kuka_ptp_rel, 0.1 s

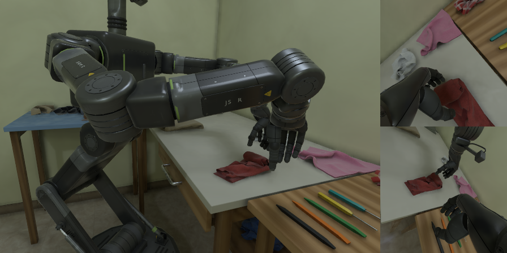R joints 73 31 -56 64 96 -83 -58, 573 -160 938, 0 0 -100, 8 100 0, 37, tips 15 21 124, 21 73 125, 4 73 125, -12 73 122, -28 75 109. L joints 90 22 -95 85 70 -91 113, 529 86 888, -20 -23 -95, -63 -71 31, 73, tips 15 -3 124, 21 -91 125, 4 -91 125, -13 -91 122, -27 -89 109. Torso joints 281. Base. Camera 553 -667 1139, -34 90 -26, 93 36 4

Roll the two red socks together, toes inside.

R: GRIP(37.1)
L: PTP_REL {A1 -0.16, A2 0.00, A3 -0.03, A4 -0.38, A5 -0.06, A6 0.13, A7 -0.08}
